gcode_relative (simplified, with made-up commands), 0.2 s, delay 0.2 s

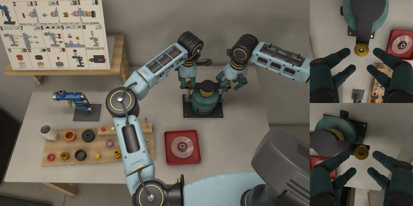R 534 -59 213, 0 0 -100, 19 -98 1, 42, tips 19 -29 131, 19 29 131, -19 20 130, -19 -18 129. L 551 119 213, 0 0 -100, -99 -12 0, 41, tips 19 29 131, 19 -28 131, -19 -19 129, -19 19 129. Base. Camera -10 200 1032, 49 5 -87, 2 -100 -4

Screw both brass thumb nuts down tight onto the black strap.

T1 G91 G1 X-37.3 Y-32.6 Z19.8 A0.2 B-0.4 C7.0 S69.3
T2 G91 G1 X-39.5 Y30.7 Z19.7 A-0.1 B0.1 C7.4 S69.6
